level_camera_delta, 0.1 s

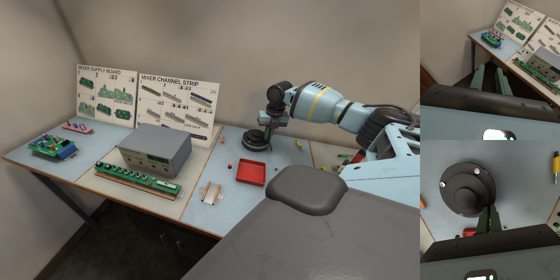R 257 454 563, 2 100 0, 100 -2 -9, 4. L -565 271 43, -29 41 86, 95 0 31, 25. Base. Head -40 40. Camera 533, 0 64 77, 100 0 0

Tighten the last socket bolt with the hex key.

R499500500500532500496 L500500500 B500500500 E501500
